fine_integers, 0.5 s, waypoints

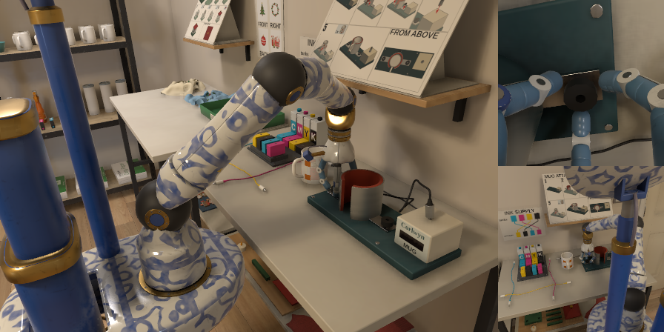R 549 53 42, 1 1 -100, 64 77 1, 37, tips 0 -27 147, 23 13 147, -23 13 147. Base. Camera -66 -675 561, 39 82 -43, 89 -46 -6
54922,5267,4178,10684,29519,175,3735,0,-2683,14667,2322,1285,14657,-2303,1343,14658,0,0,0

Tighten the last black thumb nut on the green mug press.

54988,5288,4158,10516,29586,219,2147,0,-1611,14677,1507,823,14652,-1445,835,14660,-5,1,0
